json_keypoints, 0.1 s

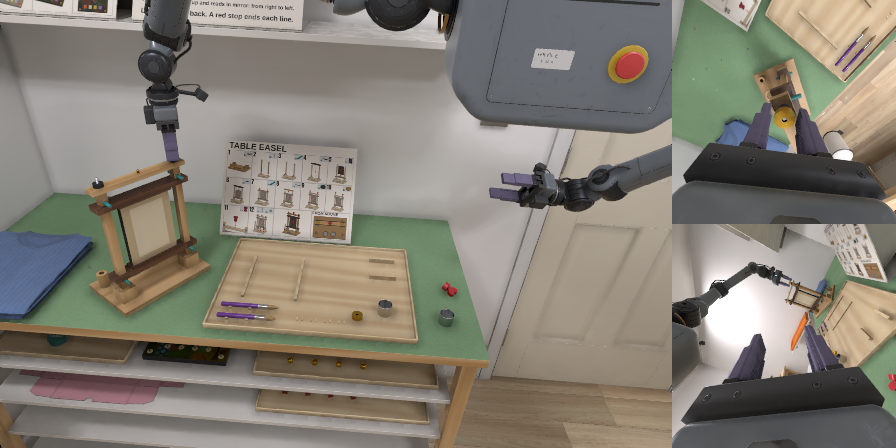R 324 -70 1106, -13 99 10, 48 15 -86, 56. L 246 749 1155, 0 0 -100, -89 -45 0, 36. Base. Camera -726 264 1593, 85 6 -52, 10 -99 5
{"right": {"points": [340.4, -188.2, 1094.5, 306.0, -75.6, 1139.1, 342.8, -64.2, 1073.4]}, "left": {"points": [246.1, 748.7, 1274.8, 221.2, 735.8, 1154.8, 271.0, 761.2, 1154.8]}, "base": [0.0, 0.0, 0.000]}

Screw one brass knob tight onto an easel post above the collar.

{"right": {"points": [340.4, -188.0, 1094.3, 306.0, -75.5, 1139.0, 342.7, -63.9, 1073.3]}, "left": {"points": [245.8, 748.7, 1274.2, 228.4, 726.8, 1154.2, 263.5, 770.3, 1154.2]}, "base": [0.0, 0.2, 0.000]}
